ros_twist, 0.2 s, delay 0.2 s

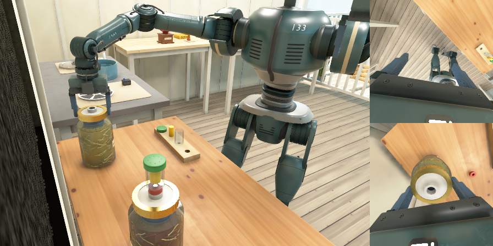R 540 -455 191, 1 0 -100, -69 72 -1, 93. L 331 253 437, 0 0 -100, 0 -100 0, 110. Base. Camera 1072 225 568, -76 -46 -45, -53 85 2

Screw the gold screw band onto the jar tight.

right_twist: {linear: {x: 0.000, y: 0.000, z: 0.000}, angular: {x: 0.00, y: 0.00, z: 0.00}}
right_gripper: {position: 0.110}
left_twist: {linear: {x: 0.000, y: 0.000, z: 0.000}, angular: {x: 0.00, y: 0.00, z: 0.00}}
left_gripper: {position: 0.110}
cmd_vel: {linear: {x: 0.000, y: 0.000}, angular: {z: 0.00}}
